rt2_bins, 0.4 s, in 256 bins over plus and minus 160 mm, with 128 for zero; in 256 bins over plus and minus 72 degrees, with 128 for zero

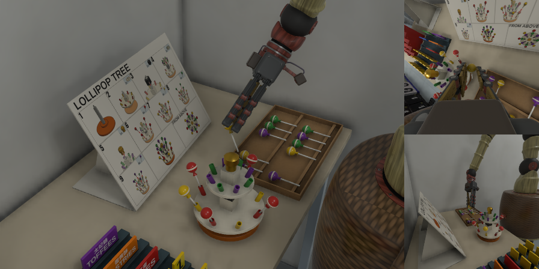R 480 -19 172, 18 58 -79, 57 -72 -40, 26. Base. Camera -51 712 788, 53 -61 -59, -76 -65 0

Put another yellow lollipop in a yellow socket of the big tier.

0 126 157 113 145 110 126 215 128 128 128
